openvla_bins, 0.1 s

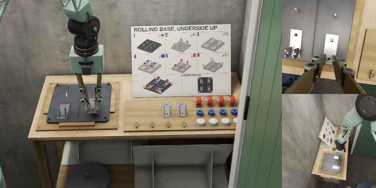R -192 36 1784, 2 82 58, 100 -2 -1, 28. Base. Camera 1145, -2 -81 -58

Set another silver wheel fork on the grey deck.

128 130 129 128 128 128 26 128 128 128
